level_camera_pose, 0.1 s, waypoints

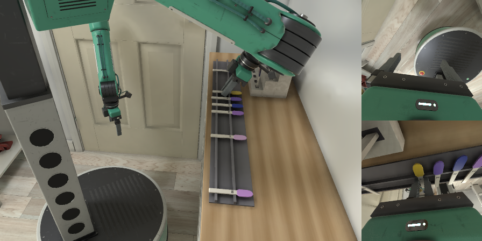R 164 552 871, -47 88 6, -11 1 -99, 11. L -308 886 1077, 0 100 0, 47 0 -88, 110. Camera 1412, 1 62 78, 100 -1 0
R541638468453588506489501401011 L423722519500600500547500412110

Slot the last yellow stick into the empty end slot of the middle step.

R541638468454589506489501401008 L423722519500600500548500412110
